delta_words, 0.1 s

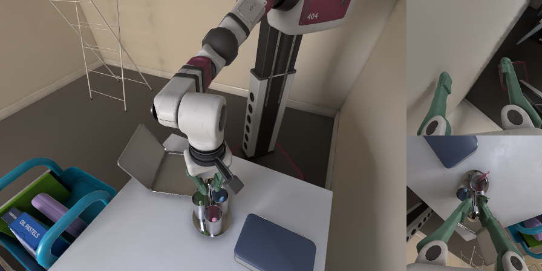R -10 410 247, 0 100 0, -96 0 -28, 13. L 711 91 677, 28 88 -39, -94 16 -31, 100. Camera 1376, -4 70 71, 100 6 0

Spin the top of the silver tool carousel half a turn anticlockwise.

R right 0 ccw 26 close 13 L right 0
